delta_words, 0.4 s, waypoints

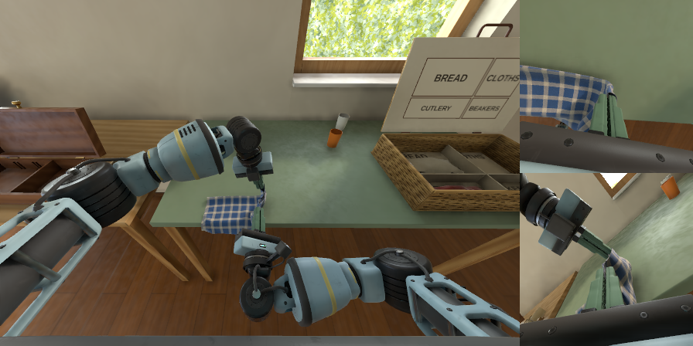R -4 438 280, 1 0 100, 88 48 -1, 2. L -1 432 384, 19 98 9, 98 -19 -2, 2. Base. Head 0 45. Camera 530, 0 70 71, 100 0 0

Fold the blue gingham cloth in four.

R left 14 up 5 tipright 7 open 1 L left 13 up 4 tipright 1 close 2 B500500500 E501500
